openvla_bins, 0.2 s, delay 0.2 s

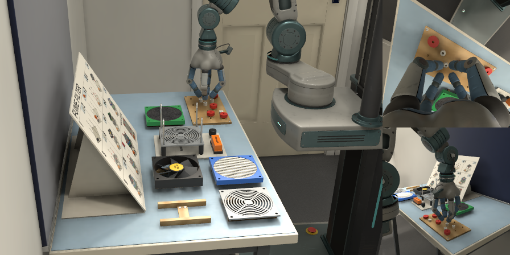R 50 -117 1715, -2 90 44, -14 43 -89, 23, tips 0 -21 157, 21 0 157, 0 21 157, -22 0 158. Base. Camera 696, 1 -90 -44

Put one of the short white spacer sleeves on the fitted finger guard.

128 136 131 128 128 128 38 128 128 128 128 128 128 128 128 128 128 128 128 128 128 128
